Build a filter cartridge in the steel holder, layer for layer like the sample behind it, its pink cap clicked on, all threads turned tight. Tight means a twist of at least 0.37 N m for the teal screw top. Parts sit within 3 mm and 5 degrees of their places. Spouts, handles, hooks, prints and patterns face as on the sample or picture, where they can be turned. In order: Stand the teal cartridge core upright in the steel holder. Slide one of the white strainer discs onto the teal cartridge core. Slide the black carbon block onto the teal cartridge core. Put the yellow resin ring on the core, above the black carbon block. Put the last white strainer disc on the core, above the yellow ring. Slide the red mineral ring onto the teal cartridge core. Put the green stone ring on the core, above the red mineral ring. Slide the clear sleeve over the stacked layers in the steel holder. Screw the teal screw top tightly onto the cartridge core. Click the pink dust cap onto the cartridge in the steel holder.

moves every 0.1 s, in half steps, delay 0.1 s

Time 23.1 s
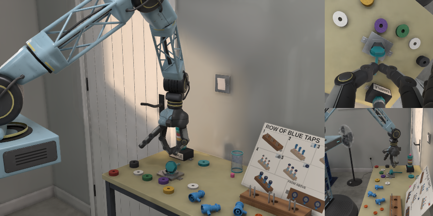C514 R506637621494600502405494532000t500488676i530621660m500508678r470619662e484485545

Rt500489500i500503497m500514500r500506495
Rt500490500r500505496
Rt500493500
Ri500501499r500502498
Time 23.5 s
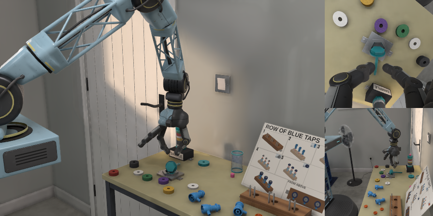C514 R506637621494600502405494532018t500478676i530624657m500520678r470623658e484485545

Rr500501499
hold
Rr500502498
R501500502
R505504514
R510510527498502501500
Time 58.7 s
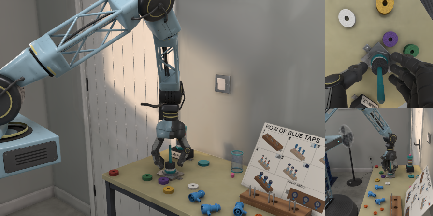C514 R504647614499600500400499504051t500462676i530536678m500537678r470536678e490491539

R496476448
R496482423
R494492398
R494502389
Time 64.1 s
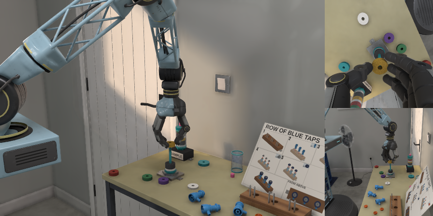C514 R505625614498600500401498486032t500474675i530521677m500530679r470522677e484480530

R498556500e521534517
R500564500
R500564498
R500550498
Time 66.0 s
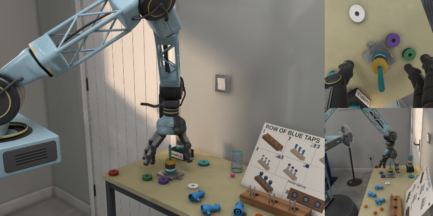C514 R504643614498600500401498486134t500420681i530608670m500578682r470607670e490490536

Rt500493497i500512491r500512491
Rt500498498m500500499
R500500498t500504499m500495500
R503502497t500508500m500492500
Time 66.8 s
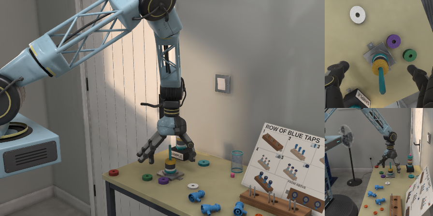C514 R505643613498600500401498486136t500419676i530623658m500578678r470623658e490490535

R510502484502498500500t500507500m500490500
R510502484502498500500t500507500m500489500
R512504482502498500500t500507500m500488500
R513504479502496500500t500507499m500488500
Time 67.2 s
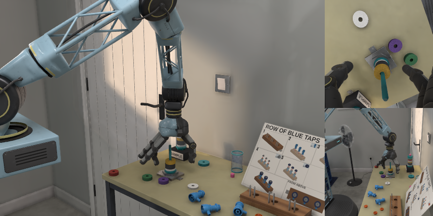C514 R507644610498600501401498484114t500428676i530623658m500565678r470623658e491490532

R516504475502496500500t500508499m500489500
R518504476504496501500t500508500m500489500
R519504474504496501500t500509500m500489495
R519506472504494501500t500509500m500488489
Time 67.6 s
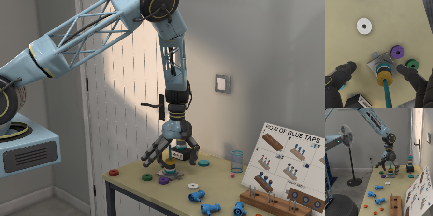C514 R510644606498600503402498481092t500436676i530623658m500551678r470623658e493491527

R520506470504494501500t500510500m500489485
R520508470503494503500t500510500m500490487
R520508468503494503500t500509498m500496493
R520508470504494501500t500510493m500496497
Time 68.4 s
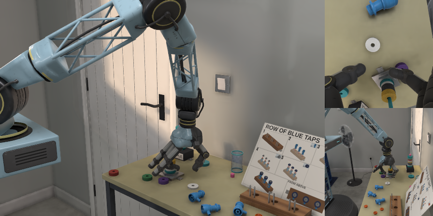C514 R518647594495600508404497474047t500460665i530624658m500531660r470623658e497496512

R514508475502496500500t500504503i500498501m500487495r500499501
R516508477502496500500t500496502i500501499m500501500r500501498
R513508480t500499498m500503502
R512508484502498500500t500501497m500507503
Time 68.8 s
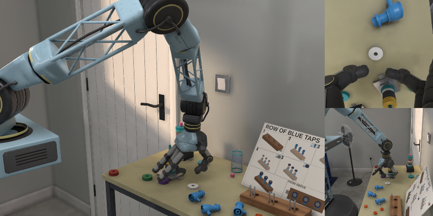C514 R521649589494599509404497471034t500466661i530620661m500523657r470622659e498498507

R510508486502498500500t500503498m500503501
R507508487
R506508491t500503499m500498499
R504508493t500501500i500503497m500500499r500503497
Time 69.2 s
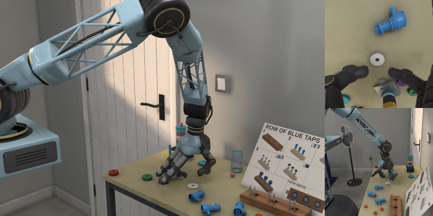C514 R523651586494599510405497469040t500467658i530622659m500530660r470619662e499500503

R503508495m500501500
R501506496m500501501r500503497
R500504500r500503497
hold
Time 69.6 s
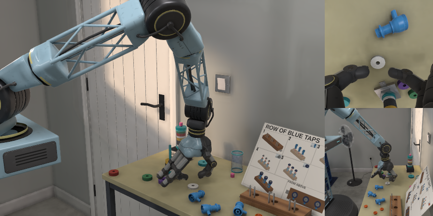C514 R524652585494599510405497469039t500468658i530622659m500530660r470617663e500501503

hold
hold
R500510500500498502500r500506495
R500520502
R500532502
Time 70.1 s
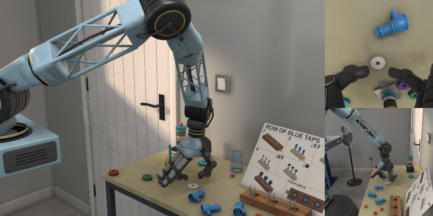C514 R524653585494599510405497469039t500468658i530622659m500530660r470616664e500501503

R499536504502500500500r500505496
R499534504r500505496
R499526504r500505496
R500512502r500504496
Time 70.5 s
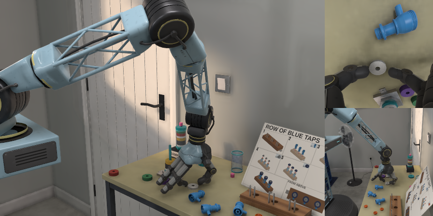C514 R524660586492599511405496469039t500468658i530622659m500530660r470621660e503507505

hold
hold
Rt500502500i500503498m500498500
Rt500505500m500495500
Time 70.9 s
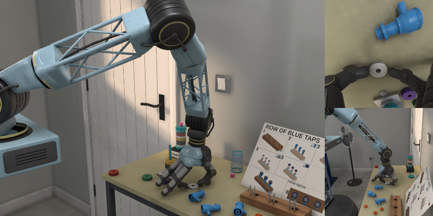C514 R524661586493599511405497468039t500468658i530622659m500530660r470624657e503507505

Rm500495500
Rt500504500m500494500
Rt500499499i500500501m500497498r500499501
Rt500501499i500494505m500495497r500494505
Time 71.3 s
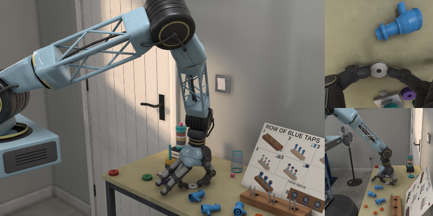C514 R524661586493599511405497468033t500471658i530624657m500527661r470624657e503507505

Ri500493506r500493506
Rt500503499i500491508m500495498r500492506
Ri500495504m500496499r500492506
Rt500503499i500496503r500492506
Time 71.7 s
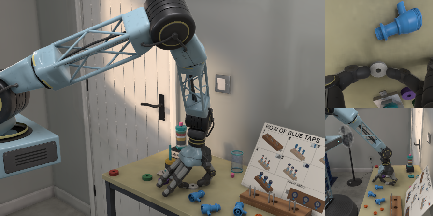C514 R524661586493599511405496469031t500470658i530617664m500525659r470618662e503507505

Ri500495504r500492505
Rt500503499r500492505
R500494500r500492505
R500480500500500498500m500496499r500493504
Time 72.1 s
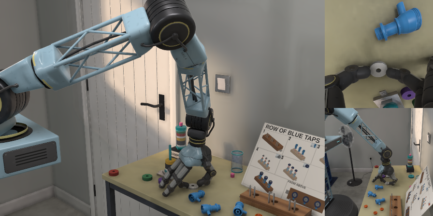C514 R524661586492599510405496469031t500471657i530615665m500525659r470608669e503508505

R500458502t500503499i500497502m500496499r500494503
R496434507
R490412514t500503499
R482400524m500496499e470440489
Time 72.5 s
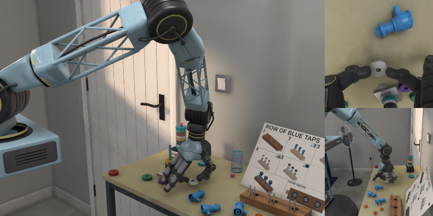C514 R523651587493599511405497469029t500472657i530608670m500524660r470600673e499499503

R473398537
R465406549t500503499
R456420563
R447436574
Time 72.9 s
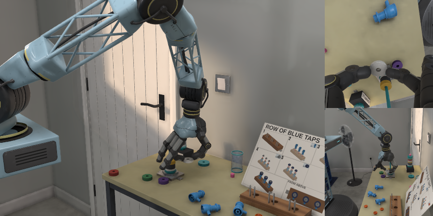C514 R519634593493599511405497469029t500472657i530608671m500524660r470600673e494490504

R444454577
R445476575
R454494563
R467510543
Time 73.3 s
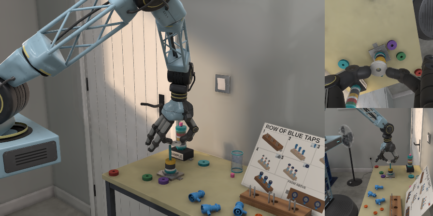C514 R508624608493599511405497469029t500472657i530608671m500524660r470600673e489483513

R484514523
hold
R500502502
hold
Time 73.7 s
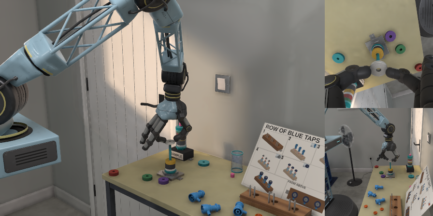C514 R503626614493599510405497469029t500472657i530608671m500524660r470600673e489484519

hold
R500510500
R502520500
R502532500
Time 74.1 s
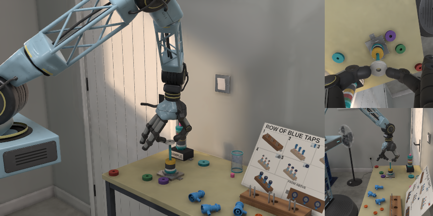C514 R503626614493599511405497469029t500472657i530608671m500524660r470600673e489484519

R500540500e516526510
R498556500e520534513
R500564500
R500558500
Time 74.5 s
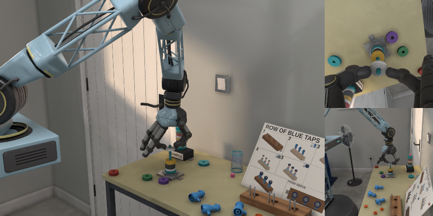C514 R503634614493599511405497469029t500472657i530608671m500524660r470600673e492489522

R500540500
R500520498
hold
R498500500
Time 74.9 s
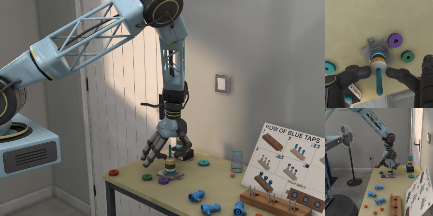C514 R504644614493599511405496469029t500472657i530608671m500524660r470600673e495494525

hold
hold
Rt500501502i500503498m500498502r500499501
Rt500490512i500501499m500512513r500497502
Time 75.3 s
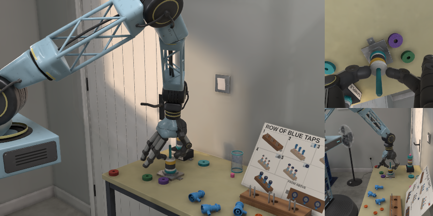C514 R504644614493599511405497469029t500472658i530608671m500524660r470600673e495494525

Rt500462521i500495502m500539520r500494503
Rt500443517i500486506m500553516r500492504
Rt500447507i500491504m500547506r500493503
Rt500470499
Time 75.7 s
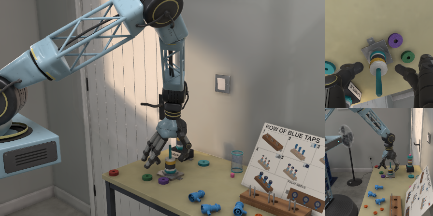C514 R504644614493599511405497469094t500441678i530600675m500559680r470595676e495494525

Rt500488497i500496501m500511498
Rt500495498m500508498
hold
R500494500t500501499i500495500m500499499r500496500
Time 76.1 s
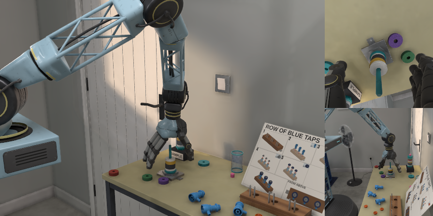C514 R503644614493599511405497469152t500410677i530592678m500588679r470591678e495494525

R500488500t500506499i500492500m500493499r500493500
R500478500t500509500i500490500m500490500r500490500
R498472500498500500500t500510500i500490500m500490500r500490500
R494462501t500509500i500490500m500490500r500490500
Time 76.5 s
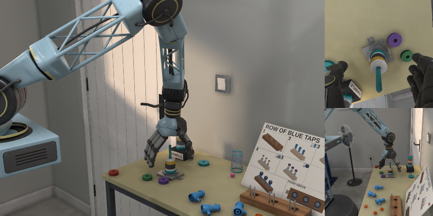C514 R503641614493599511405497469141t500416676i530581678m500580678r470581678e494492524

R487452503498500500500t500508500i500490500m500489500r500490500
R477444503498500500500t500506500i500490500m500489500r500489500
R466442504496500499500t500506499i500489500m500489500r500489500
R453448505t500507499i500489500m500489500r500489500
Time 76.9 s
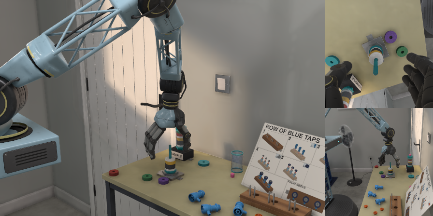C514 R501633614494599510405497469121t500424677i530570678m500569678r470570678e490486523

R443458507497500497500t500507499i500489500m500489500r500489500
R435470505t500508500i500489500m500489500r500489500
R430480508496500499500t500509500i500489500m500489500r500488500
R428492507496500499500t500510500i500488500m500489500r500488500
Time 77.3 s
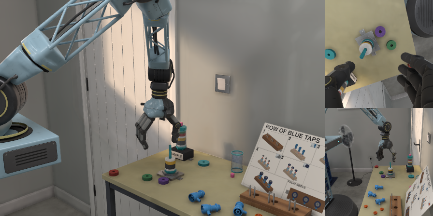C514 R490624615496600508405498469100t500432676i530557678m500555678r470557678e483477525

R428500507496500499500t500510500i500488500m500488500r500488500
R428506507496500499500t500511500i500488500m500489500r500489500e479486534
R428514507496500499500t500510500i500495500m500495500r500495500
R431522506t500510500i500495500m500496500r500495500
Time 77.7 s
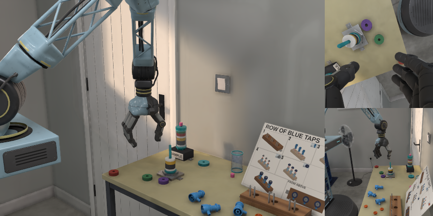C514 R476623617497600505405498469076t500443676i530543678m500542678r470543678e477472532

R431526506496498499500t500510500
R433530506496500499500t500511500
R437536505496500499500t500507499i500495499m500495499r500495499
R441542506t500501500i500499500m500499500r500499500
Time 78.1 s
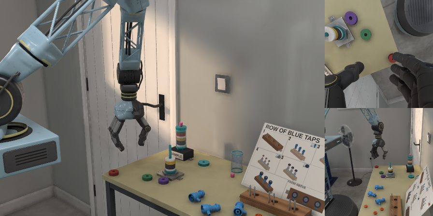C514 R461629618498600502405498469059t500456676i530538678m500538678r470538678e472471545

R445546505498500500500t500502500
R452548505496500499500t500502500m500502500r500502500
R460550505t500503500i500501500
R472548504
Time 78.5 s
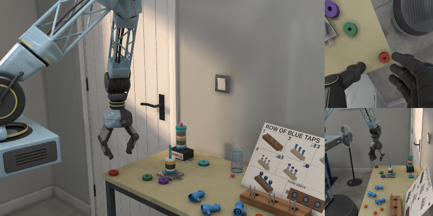C514 R451637619498600501405498469056t500458676i530537678m500537678r470537678e470473554

R484544500
R492532500
R496524501
R498514500
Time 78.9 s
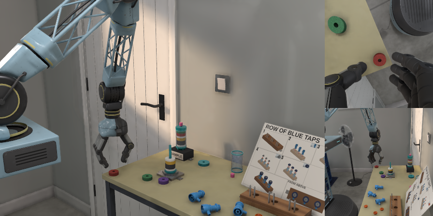C514 R447646619498600500405498469055t500460676i530538678m500538678r470538678e469478563

hold
R500500500
hold
hold
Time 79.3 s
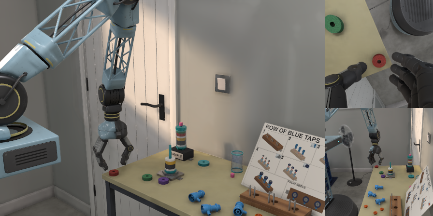C514 R447648619498600500405498469055t500460676i530538678m500538678r470538678e469479565

R500510500499500498500
R500522500
R500534500
R500536500t500502500i500498500m500498500r500499500e509528521
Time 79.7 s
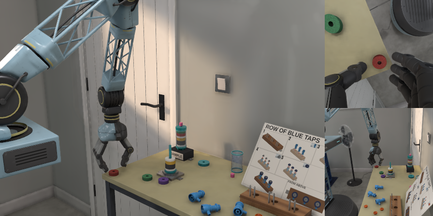C514 R447651620499600500405499469055t500460676i530538678m500538678r470538678e468480567

R500532498t500501500i500499500m500499500r500500501e508526518
R500526500t500504500i500498500m500498500r500498500e504518515
Rt500502500r500499500e499508512
R498504500t500501500
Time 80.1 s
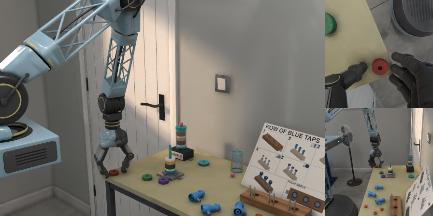C514 R447656620499600500405499469051t500462676i530536678m500536678r470537678e469485571

Rt500504499i500497499m500498499r500497499
Rt500507498i500496499m500496499r500496499
Rt500509498i500495499m500495499r500495499
Rt500508499r500496500
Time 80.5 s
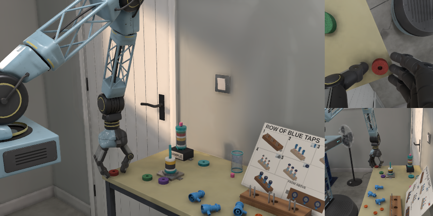C514 R447657620500600500405500469045t500465675i530533677m500534677r470534677e469485572

Rt500506499i500497500m500497500r500496500
Rt500505500i500496500m500497500r500496500
Rt500505500i500496500m500496500r500496500
Ri500496500m500496500r500496500
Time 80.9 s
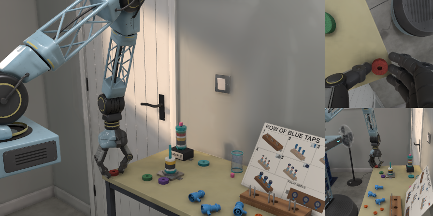C514 R447657619499600500405499469036t500472674i530529677m500531677r470530677e469485571

Rt500505500i500497500m500495500r500496500
Rt500505499i500497500m500494499
Rt500506499i500497500r500497500
R500500500m500493499
R500488500500504500500i500498500r500498500
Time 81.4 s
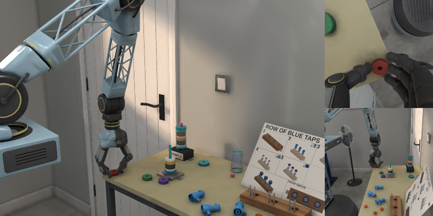C514 R447657619499600500405499469033t500473675i530524677m500530678r470525677e469485571

R504472499500510500500t500506499i500498500m500492499r500498500
R513450499500518500500
R523438497500526502500m500491499r500498500
R538430497500532500500t500506498i500498500m500490498
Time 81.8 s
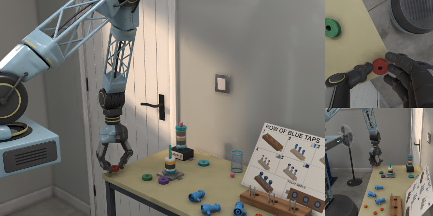C514 R449648619499600500402499480033t500474675i530522677m500530679r470523677e468479565

R549432493500536500500t500507498
R559438496500538500500r500499500
R565446493500538502500
R567452494500538500500
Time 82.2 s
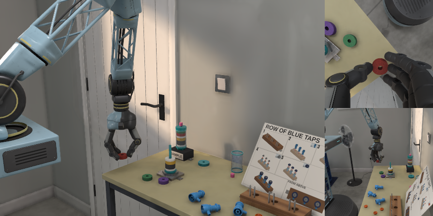C514 R458637618499600500400499503033t500474675i530521677m500530679r470522677e468473556

R567458494500538500500
R570462492500538500500
R574466493500538500500
R576468492500538500500
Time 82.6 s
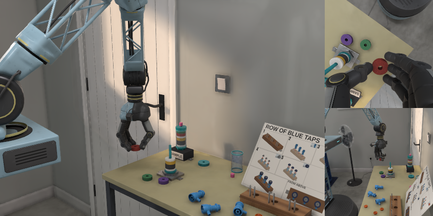C514 R472628617499600501404499529033t500474675i530521677m500530679r470521677e469469546

R578472492500538500500
R582474491500538500500m500489497r500499500
R585478490500536500500
R584482492500534498500
